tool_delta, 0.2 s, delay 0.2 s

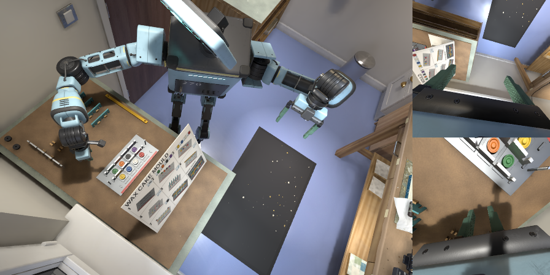R -356 1036 329, 1 100 -2, 30 -2 -95, 30. L 460 695 375, -17 94 -29, 86 0 -52, 110. Base. Camera 1974, 16 90 40, 98 -18 0

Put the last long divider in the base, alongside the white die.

R433474499500500534500 L500500500 B500500500
